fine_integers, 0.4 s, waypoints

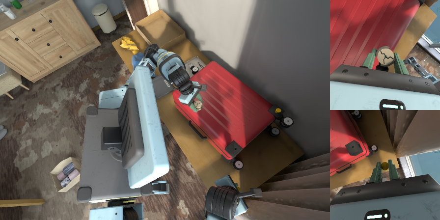R 509 -185 315, 41 13 -90, 30 -95 0, 19. L 435 212 267, 32 -26 -91, -64 -77 -1, 47. Base. Camera 366 -186 1068, -11 45 -89, 98 -10 -17
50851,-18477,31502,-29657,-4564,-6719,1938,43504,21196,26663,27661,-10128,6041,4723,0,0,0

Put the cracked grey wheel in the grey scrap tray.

50838,-18491,31507,-29666,-4562,-6718,34,35361,34525,26273,28409,-8475,6043,3727,-1,1,-1
